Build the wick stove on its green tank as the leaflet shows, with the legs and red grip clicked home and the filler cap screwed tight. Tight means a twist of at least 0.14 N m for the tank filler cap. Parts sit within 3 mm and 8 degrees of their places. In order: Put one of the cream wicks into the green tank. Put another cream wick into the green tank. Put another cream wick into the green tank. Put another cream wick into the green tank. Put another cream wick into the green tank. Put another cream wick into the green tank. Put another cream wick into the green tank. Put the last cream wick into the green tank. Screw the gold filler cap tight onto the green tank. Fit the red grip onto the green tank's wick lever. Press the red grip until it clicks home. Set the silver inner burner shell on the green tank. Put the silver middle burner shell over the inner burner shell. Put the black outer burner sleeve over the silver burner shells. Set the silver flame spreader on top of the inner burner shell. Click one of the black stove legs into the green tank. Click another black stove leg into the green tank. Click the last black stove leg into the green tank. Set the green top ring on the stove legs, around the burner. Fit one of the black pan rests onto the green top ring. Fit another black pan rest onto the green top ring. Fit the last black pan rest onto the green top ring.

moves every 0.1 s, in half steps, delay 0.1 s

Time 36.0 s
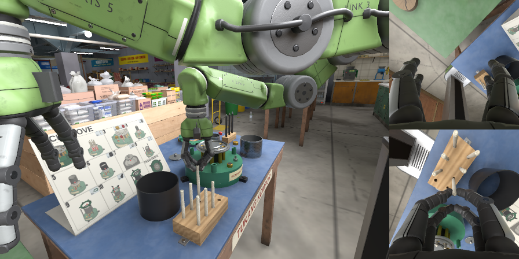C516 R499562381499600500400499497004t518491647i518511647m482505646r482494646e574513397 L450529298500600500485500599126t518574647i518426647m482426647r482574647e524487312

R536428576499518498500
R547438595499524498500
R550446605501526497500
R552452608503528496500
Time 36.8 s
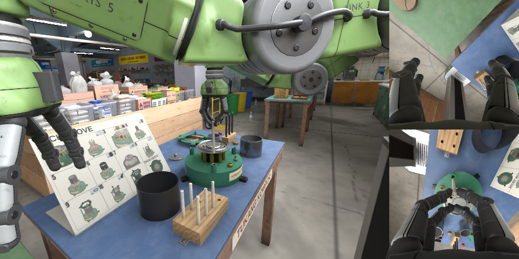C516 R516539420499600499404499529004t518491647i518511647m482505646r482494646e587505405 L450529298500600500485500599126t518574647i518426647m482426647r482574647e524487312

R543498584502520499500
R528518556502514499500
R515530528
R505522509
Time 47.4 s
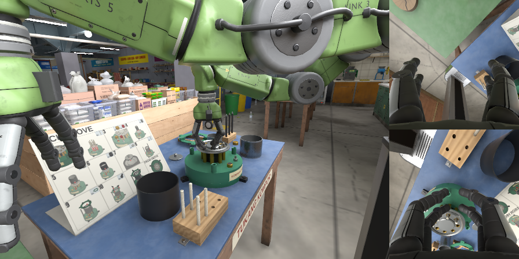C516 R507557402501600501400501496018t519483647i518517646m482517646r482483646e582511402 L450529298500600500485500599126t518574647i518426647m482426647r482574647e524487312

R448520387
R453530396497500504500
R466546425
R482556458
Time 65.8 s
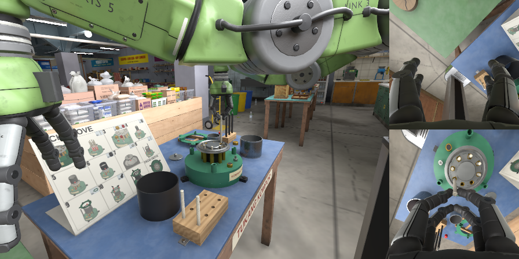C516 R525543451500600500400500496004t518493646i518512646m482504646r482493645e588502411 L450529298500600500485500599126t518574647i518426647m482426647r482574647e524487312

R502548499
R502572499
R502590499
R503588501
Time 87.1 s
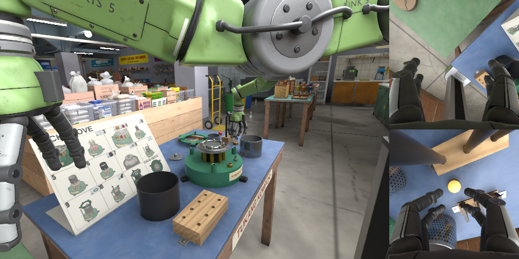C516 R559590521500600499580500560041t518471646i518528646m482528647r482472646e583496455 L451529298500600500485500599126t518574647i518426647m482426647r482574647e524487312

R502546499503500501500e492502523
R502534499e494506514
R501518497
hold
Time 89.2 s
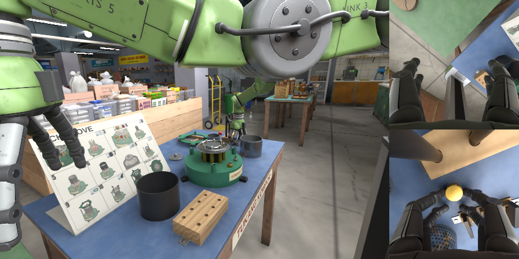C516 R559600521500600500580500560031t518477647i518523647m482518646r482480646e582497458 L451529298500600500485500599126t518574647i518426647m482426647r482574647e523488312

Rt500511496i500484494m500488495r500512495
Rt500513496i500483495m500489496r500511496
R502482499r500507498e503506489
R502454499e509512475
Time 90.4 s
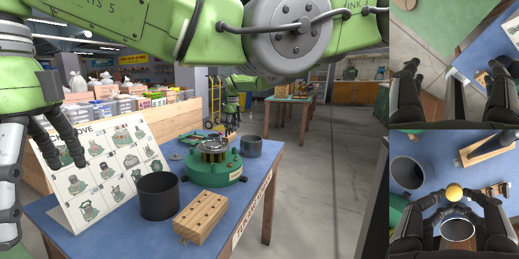C516 R547573508500600501580500560028t518479646i518522646m482506642r482493642e583499441 L450529298500600500485500599126t518574647i518426647m482426647r482574647e524487312

R430470388
R436470382
R446472379
R457476373497498499500
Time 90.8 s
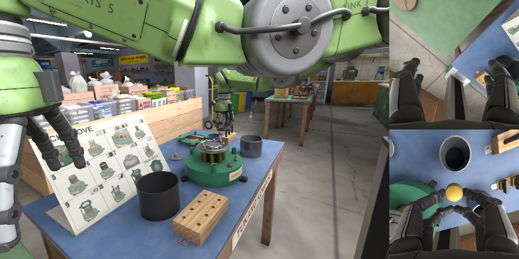C516 R532566485500600501580500561028t518479646i518522646m482506642r482493642e582501427 L450529298500600500485500599126t518574647i518426647m482426647r482574647e524487312

R468478369
R479478368
R491480366
R502484365498498501500
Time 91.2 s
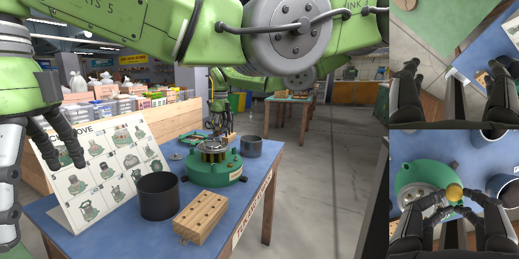C516 R526561458500600501579499561028t518479646i518522646m482506642r482493642e587503413 L450529298500600500485500599126t518574647i518426647m482426647r482574647e524487312

R514488365
R524494367e563494461 Le500502500
R531506376
R532520394
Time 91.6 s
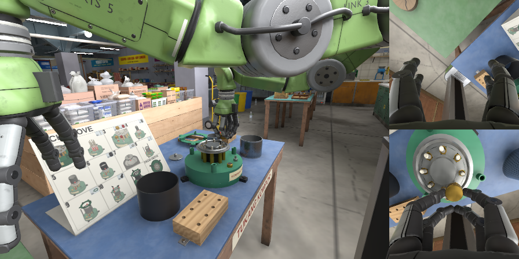C516 R529559430500600501579499562028t518479646i518522646m482506642r482493642e599503403 L450529298500600500485500599126t518574647i518426647m482426647r482574647e523487312

R527542424
R515568460
R506578486
R503566496
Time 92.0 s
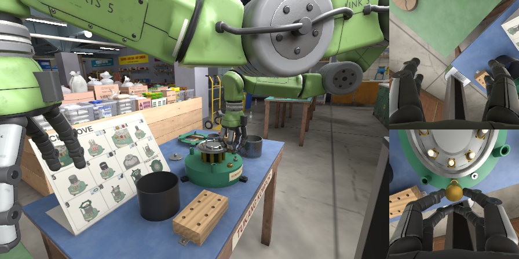C516 R533569417500600501579499562028t518479646i518522646m482506642r482493642e608505401 L451529298500600500485500599126t518574647i518426647m482426647r482574647e523488312

R504544500
hold
R504504500
hold
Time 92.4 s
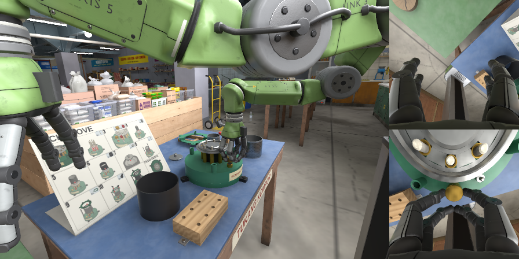C516 R533577417500600500579500562028t518479646i518522646m482506642r482493642e608508401 L450529298500600500485500599126t518574647i518426647m482426647r482574647e523488312

hold
hold
hold
R503500501
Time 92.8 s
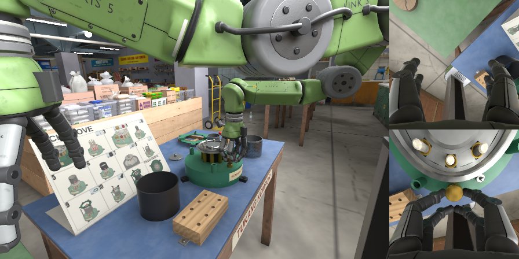C516 R533577417500600500579500562028t518479646i518522646m482506642r482493642e608508401 L450529298500600500485500599126t518574647i518426647m482426647r482574647e523488312

R503500501
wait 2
R501504502500498500500
R499508503
R499514503
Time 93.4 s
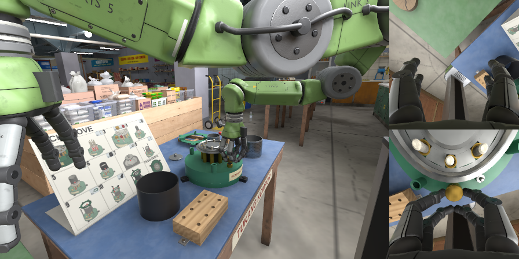C516 R533577417500600500578500562028t518479646i518522646m482506642r482493642e608508401 L450529298500600500485500599126t518574647i518426647m482426647r482574647e523488312

R500518500
R502520499
R503518501
R504514500
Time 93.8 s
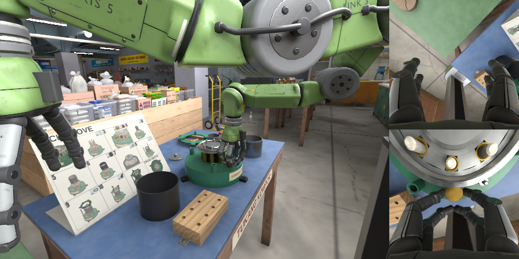C516 R533581418500600500578500562028t518479646i518522646m482506642r482493642e607509401 L450529298500600500485500599126t518574647i518426647m482426647r482574647e523488312

hold
hold
R506498503t500509497i500486496e504512498
R511498508t500503499i500495499m500499500r500501500e507510496
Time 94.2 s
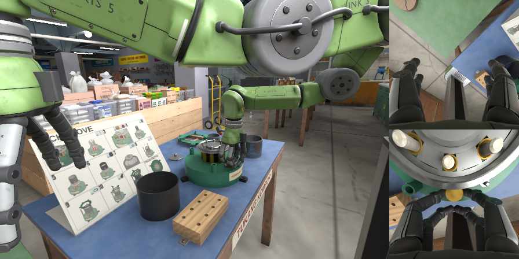C516 R533583418500600500578500562028t518479646i518522646m482506642r482493642e608509401 L450529298500600500485500599126t518574647i518426647m482426647r482574647e523488312

R511498517t500500499i500501500m500501500r500499500e505504497
R511498521t500501499i500503500e499498498
R505500522t500502499i500505500m500502500r500498500e493500499
R495502516t500503499i500504500m500503500r500497500e486502503
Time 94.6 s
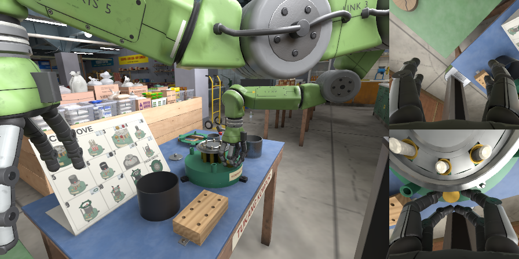C516 R534582420500600500578500563034t518472647i518522646m482507642r482492642e608511400 L450529297500600500485500599126t518574647i518426647m482426647r482574647e523488312

R476500497t500503499i500504500m500504500r500496500e473502508
R462500480i500502500
R471498472i500499500r500496501
R495498473t500502500i500499500m500499500
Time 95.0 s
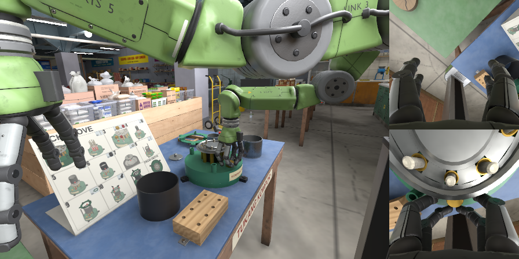C516 R529583419500600500578500563039t518474646i518528646m482514643r482488642e603511402 L451529298500600500485500599126t518574647i518426647m482426647r482574647e523488312

R508498473i500495499m500497499
R518500470t500501500i500490498
R522500470i500485498
R523498472i500481498
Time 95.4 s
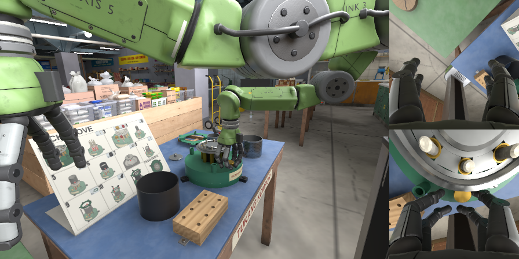C516 R530583415500600501578499562047t518475646i518538648m482512643r482487643e606511402 L450529298500600500485500599126t518574647i518426647m482426647r482574647e523488312

R514498483i500480497
Ri500482496
Ri500486496
R497498499i500487497
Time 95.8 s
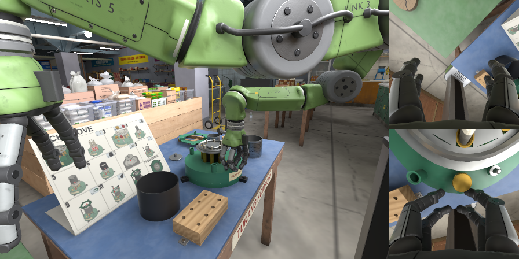C516 R533583411500600500578500562035t518475646i518526647m482512642r482487643e609511401 L451529298500600500485500599126t518574647i518426647m482426647r482574647e523488312

hold
hold
Ri500491497
R501496506t501502500i500496499m500511504r500490504
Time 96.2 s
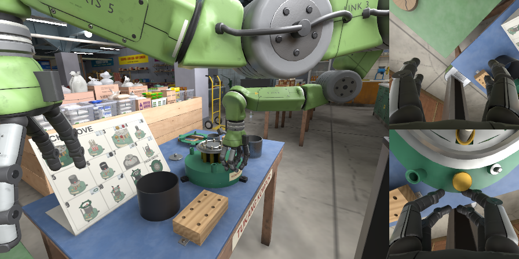C516 R534583411500600500578500562031t518475646i518522646m482512642r482487643e609511401 L451529298500600500485500599126t518574647i518426647m482426647r482574647e523488312

R521498523
R533498537
R524500537i500499500
R507500530i500503501
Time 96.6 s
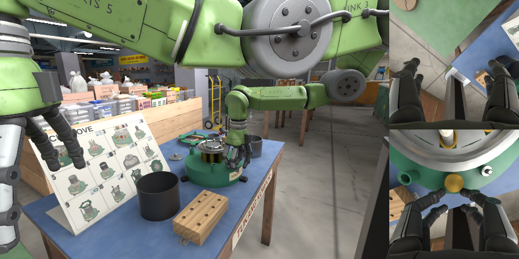C516 R537583415500600500578500562026t519477646i518519645m482522646r482478646e612510400 L450529298500600500485500599126t518574647i518426647m482426647r482574647e523488312

R493500529i500504501
R484500529t501509499i500504501
R480502527t501513498
R475502518t501515497
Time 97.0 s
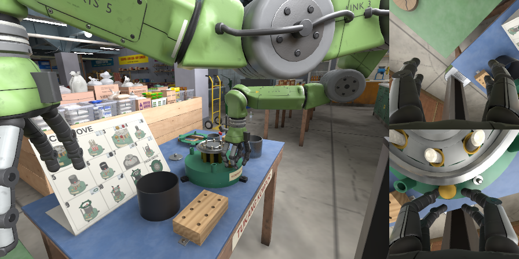C516 R536582419500600500577501563039t518467648i518522646m482523646r482477647e610510400 L450529297500600500485500599126t518574647i518426647m482426647r482574647e523488312

R469502496t500515497
R467500477t500511497
R481498469t500501500
R500498470t500495501
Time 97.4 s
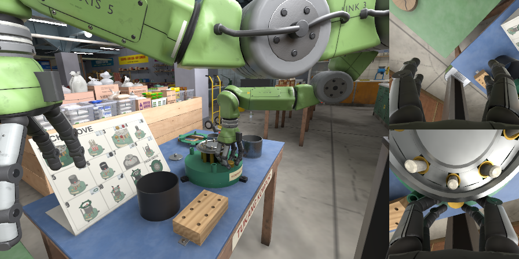C516 R529583420500600500578500563024t519483645i518523647m482523646r482477647e604511402 L450529298500600500485500599126t518574647i518426647m482426647r482574647e523488312

R514500467t500494502i500494499
R522500465i500489498
R524500469i500483497
R526500481i500479496
